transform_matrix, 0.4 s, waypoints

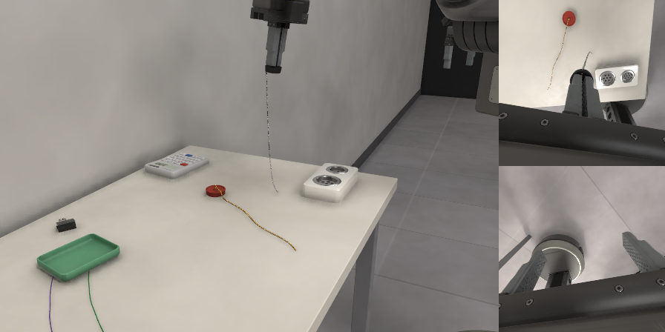R 564 -386 189, 0 0 -100, 0 -100 0, 110. L 358 514 295, 7 11 -99, 16 -98 -10, 3. Base. Camera -415 1050 421, 80 -49 -35, -53 -85 -1
right matrix: 1.000 0.000 0.000 0.564 0.000 -1.000 0.001 -0.386 0.000 -0.001 -1.000 0.189; gripper: 0.110
left matrix: 0.985 0.158 0.072 0.358 0.150 -0.982 0.111 0.514 0.089 -0.098 -0.991 0.295; gripper: 0.003
base: 0.000 0.000 0.000

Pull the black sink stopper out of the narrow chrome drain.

right matrix: 1.000 0.000 0.000 0.564 0.000 -1.000 0.000 -0.386 0.000 0.000 -1.000 0.189
left matrix: 0.958 0.268 0.098 0.341 0.246 -0.950 0.191 0.669 0.144 -0.159 -0.977 0.286; gripper: 0.000
